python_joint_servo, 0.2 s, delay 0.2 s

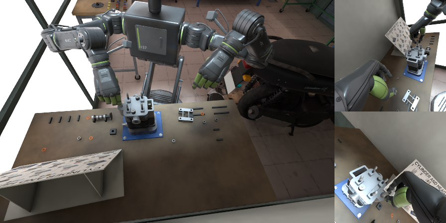R joints 99 25 -72 95 78 -81 35, 509 -9 1016, 1 -1 -100, 82 58 0, 2, tips 13 34 125, 17 57 126, 6 45 70, -10 42 62, -21 40 56. L joints 96 71 -52 109 105 -91 29, 404 273 1090, -8 -24 -97, -94 34 -1, 17, tips 15 -24 125, 15 -69 125, 6 -43 75, -10 -40 66, -21 -39 60. Torso joints 297. Base. Camera 822 247 1498, -54 -10 -83, -24 97 3
right.servo_j([1.720, 0.440, -1.256, 1.664, 1.358, -1.407, 0.618])
right.gripper.move(0.002)
right.move_thumb(0.013, 0.034, 0.125)
right.move_index(0.017, 0.057, 0.126)
right.move_middle(0.006, 0.045, 0.070)
right.move_ring(-0.010, 0.042, 0.062)
right.move_little(-0.021, 0.040, 0.056)
left.servo_j([1.679, 1.233, -0.905, 1.899, 1.828, -1.580, 0.511])
left.gripper.move(0.017)
left.move_thumb(0.015, -0.024, 0.125)
left.move_index(0.015, -0.069, 0.125)
left.move_middle(0.006, -0.043, 0.075)
left.move_ring(-0.010, -0.040, 0.066)
left.move_little(-0.021, -0.039, 0.060)
torso.move(0.297)
base.move(0.000, 0.000, 0.000)

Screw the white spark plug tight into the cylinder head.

right.servo_j([1.720, 0.439, -1.256, 1.664, 1.358, -1.407, 0.618])
right.gripper.move(0.000)
right.move_thumb(0.004, 0.037, 0.125)
right.move_index(0.027, 0.056, 0.126)
right.move_middle(0.007, 0.045, 0.069)
right.move_little(-0.021, 0.040, 0.055)
left.servo_j([1.679, 1.232, -0.906, 1.898, 1.827, -1.580, 0.511])
left.move_thumb(0.014, -0.025, 0.124)
left.move_little(-0.022, -0.039, 0.059)
